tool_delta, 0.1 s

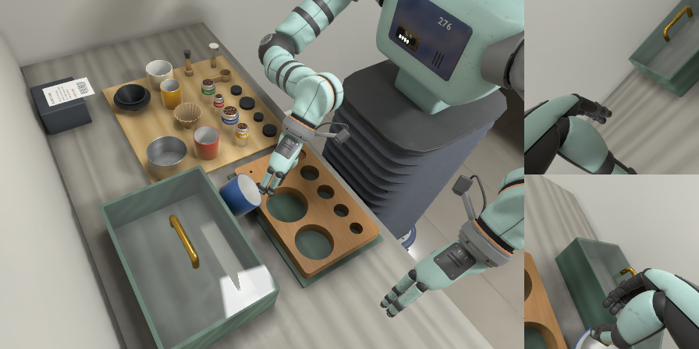R 74 620 450, -13 99 -6, -57 -13 -81, 24, tips 13 21 105, 17 58 106, 4 58 105. L 266 529 206, 0 100 0, 85 0 53, 81, tips 13 10 103, 18 -89 104, 3 -89 105. Base. Camera 1529, 6 79 61, 100 -8 0

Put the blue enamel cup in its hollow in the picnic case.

R490501501492494510499t500500500i500500500m500500500 L500500500500500500500 B500500500
